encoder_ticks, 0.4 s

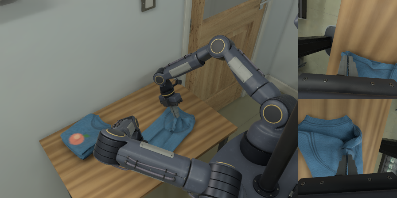R joints 8 69 18 68 -34 77 -67, 492 -155 70, -45 0 -90, -89 -5 44, 3. L joints 21 70 32 89 -52 71 -46, 412 150 39, -44 0 -90, 90 4 -44, 2. Torso joints 588. Base. Camera -76 630 1105, 50 -52 -69, -73 -68 -2
2139,2838,2249,2825,1658,2925,1281,3,2286,2843,2416,3056,1455,2851,1530,2,588,0,0,2048

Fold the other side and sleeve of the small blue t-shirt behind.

2132,2923,2242,2694,1667,2993,1241,4,2278,2879,2411,2992,1481,2902,1501,3,589,0,0,2048
